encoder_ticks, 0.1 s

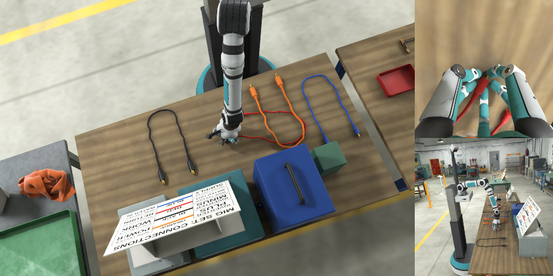R joints 26 72 90 155 -20 44, 505 -253 16, -7 -13 -99, -70 71 -5, 27, tips 0 -21 146, 23 -7 146, 12 17 145, -13 19 145, -22 -8 145. Torso joints 916. Base. Camera 1017 -366 1490, -34 2 -94, 33 94 -10
2339,2863,3075,3806,1819,2552,27,0,-21,146,23,-7,146,12,17,145,-13,19,145,-22,-8,145,916,0,0,2048

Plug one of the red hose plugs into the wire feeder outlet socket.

2338,2864,3074,3804,1819,2555,25,0,-21,146,20,-6,145,11,15,144,-12,17,145,-21,-7,145,916,0,0,2048
